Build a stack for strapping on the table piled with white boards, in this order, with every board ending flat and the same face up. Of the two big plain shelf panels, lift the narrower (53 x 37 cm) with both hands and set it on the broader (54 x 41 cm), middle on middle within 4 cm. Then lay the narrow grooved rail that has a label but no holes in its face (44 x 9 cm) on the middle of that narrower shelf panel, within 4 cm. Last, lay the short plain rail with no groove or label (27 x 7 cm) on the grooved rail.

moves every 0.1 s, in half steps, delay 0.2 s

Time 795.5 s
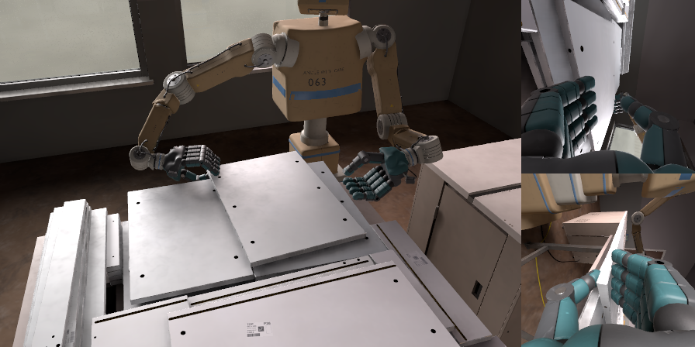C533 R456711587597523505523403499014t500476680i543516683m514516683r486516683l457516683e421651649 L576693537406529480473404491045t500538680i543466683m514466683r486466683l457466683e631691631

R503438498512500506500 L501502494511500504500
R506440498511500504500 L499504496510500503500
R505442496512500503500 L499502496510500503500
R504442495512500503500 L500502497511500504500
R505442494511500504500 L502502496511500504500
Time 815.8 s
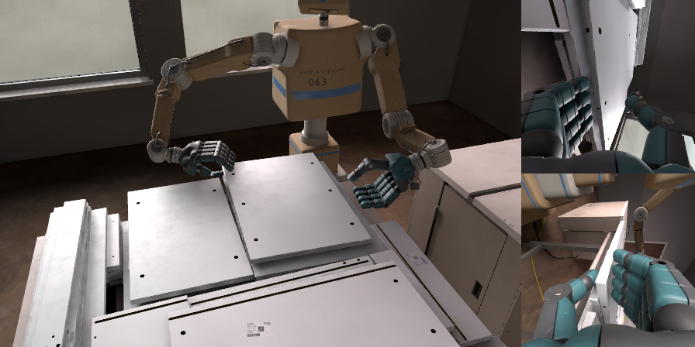C533 R469713594597522495522403498027t500470680i543523683m514523683r486523683l457523683e419646660 L583702540409540489461408494064t500546680i543457683m514457683r486457683l457457683e635688628

Rt500502500
Ri500501500m500501500r500501500l500501500
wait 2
R492496503t500494500i500507500m500507500r500507500l500507500 L507496499497496510500t500506500i500494500m500494500r500494500l500494500
R481496505t500488500i500512500m500512500r500512500l500512500 L512498499496494521500t500511500i500489500m500489500r500489500l500489500
R474496505t500486500i500514500m500514500r500514500l500514500 L516500498495492526500t500512500i500488500m500488500r500488500l500488500
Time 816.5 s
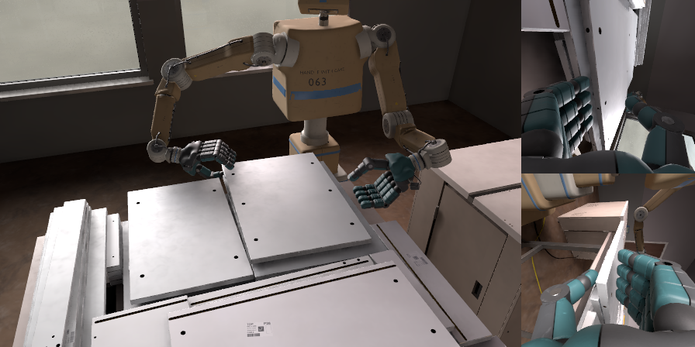C533 R469713594597523495523403498033t500469680i543528683m514528683r486528683l457528683e419646660 L583702540409539489461408494064t500547680i543456683m514456683r486456683l457456683e636688629

R471496505 L516498495493490531500
R468496505i500505500m500505500r500505500l500505500 L516500495493490531500t500506500
R467494503 L512500496494492525500
R462492504 L503500498497496515500
R458492505 L494502499
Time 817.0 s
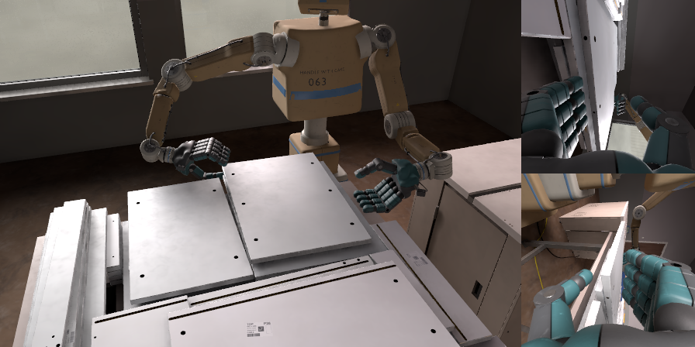C533 R461713594597523495523403498061t500456680i543542683m514542683r486542683l457542683e419647659 L587702538403514480486401498088t500558680i543444683m514444683r486444683l457444683e639691633

R461492505 L490502500
R468492505 L488502501
R482492503 L484500499
L478496497
L469496496
